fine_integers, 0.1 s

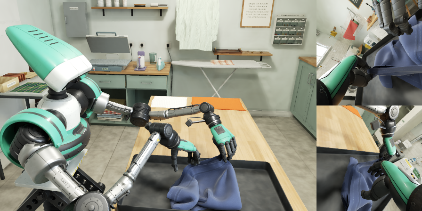R 512 -21 287, 8 1 -100, 74 67 7, 60, tips 15 9 124, 21 84 125, 4 84 125, -13 84 122, -28 87 109. L 686 67 271, 30 -8 -95, -30 94 -17, 0, tips 17 -45 122, 21 -58 127, 4 -53 126, -13 -47 122, -28 -49 109. Base. Camera 484 -904 879, -8 93 -37, 100 8 0
51156,-2072,28710,12519,28059,646,5992,1509,914,12424,2100,8401,12543,361,8411,12530,-1288,8445,12176,-2803,8683,10940,68648,6677,27077,-4733,28129,-1871,0,1670,-4529,12197,2121,-5770,12711,396,-5304,12583,-1266,-4727,12173,-2795,-4933,10945,0,0,0

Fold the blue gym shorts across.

49327,-4061,28806,14399,27288,930,5963,1521,960,12415,2097,8420,12544,364,8425,12530,-1285,8463,12178,-2779,8616,10925,68644,6690,27106,-4737,28122,-1860,0,1856,-6912,10963,1939,-3379,11689,471,-4400,12122,-1267,-4722,12174,-2789,-4930,10946,-2,3,0
